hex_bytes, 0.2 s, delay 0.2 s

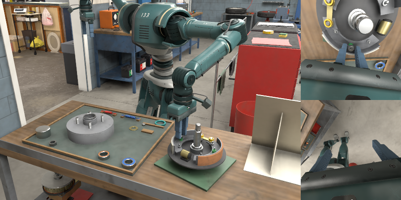R -358 256 1597, 0 100 0, -51 0 86, 110. L 108 485 850, 0 100 0, -65 0 -76, 23. Base. Camera 1444, 0 39 92, 100 0 0

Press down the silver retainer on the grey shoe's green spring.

800800800800800800000800800800800800800CAF800800800
